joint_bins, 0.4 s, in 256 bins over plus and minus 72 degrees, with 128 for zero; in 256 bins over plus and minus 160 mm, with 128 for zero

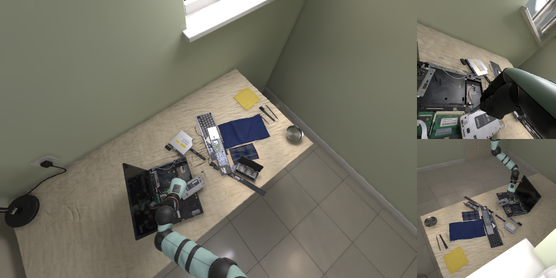R joints -33 6 66 62 -40 23, 425 33 878, 9 -9 -99, 70 -71 12, 0, tips 16 39 124, 21 53 125, 5 53 125, -12 43 55, -28 40 51. Torso joints 597. Base. Camera 246 -34 1778, 31 -22 -93, -59 -81 0

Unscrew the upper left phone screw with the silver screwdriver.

147 110 151 81 137 110 0 128 128 128 128 128 128 128 128 128 128 128 128 128 128 128 128 128 128 128
